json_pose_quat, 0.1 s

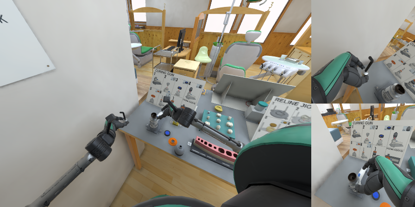R 471 -205 172, 45 48 -75, 73 -68 1, 35, tips 15 12 125, 15 81 125, 7 44 74, -10 40 65, -22 39 59. L 479 1 179, 44 -70 -57, -85 -53 -1, 9, tips 15 -30 124, 15 -65 125, 7 -45 65, -10 -42 58, -22 -41 53. Base. Head -20 40. Camera 86 -29 611, 71 -26 -65, -34 -94 0
{"right": {"position": [0.471, -0.205, 0.172], "rotation": [0.140, -0.856, -0.375, -0.326], "gripper": 0.035, "thumb": [0.015, 0.012, 0.125], "index": [0.015, 0.081, 0.125], "middle": [0.007, 0.044, 0.074], "ring": [-0.010, 0.040, 0.065], "little": [-0.022, 0.039, 0.059]}, "left": {"position": [0.479, 0.001, 0.179], "rotation": [0.222, 0.773, -0.431, 0.409], "gripper": 0.009, "thumb": [0.015, -0.030, 0.124], "index": [0.015, -0.065, 0.125], "middle": [0.007, -0.045, 0.065], "ring": [-0.010, -0.042, 0.058], "little": [-0.022, -0.041, 0.053]}, "base": [0.000, 0.000, 0.000], "head": [-0.349, 0.699]}

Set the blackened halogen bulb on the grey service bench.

{"right": {"position": [0.483, -0.193, 0.179], "rotation": [0.142, -0.852, -0.381, -0.330], "little": [-0.021, 0.039, 0.059]}, "left": {"gripper": 0.000, "thumb": [0.015, -0.037, 0.123], "index": [0.016, -0.059, 0.124], "middle": [0.007, -0.045, 0.064], "little": [-0.021, -0.041, 0.053]}}
